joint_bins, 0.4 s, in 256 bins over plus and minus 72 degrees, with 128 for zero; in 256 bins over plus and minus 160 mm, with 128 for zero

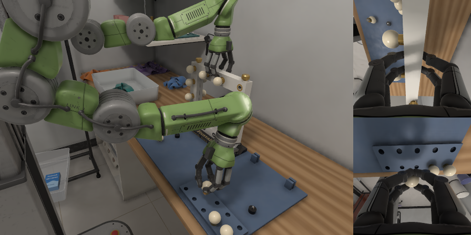R joints 14 -29 80 41 123 137 -156, 376 -293 883, -28 -1 -96, 0 -100 1, 0, tips 20 -3 142, 18 8 144, -18 10 145, -18 -13 146. L joints -19 45 40 27 124 142 -34, 638 5 1105, 3 0 -100, 100 4 3, 26, tips 18 23 144, 18 -20 144, -18 -20 144, -18 23 145. Torso joints 791. Base. Camera 40 -646 1391, 46 74 -50, 86 -52 2

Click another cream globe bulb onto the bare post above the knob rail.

96 135 112 142 117 112 174 0 128 128 128 128 128 128 128 128 128 128 128 128 128 128 128 128 128 128 128 24 128 128 128 128 128 128 128 128 128 128 128 128 128 128 128 128
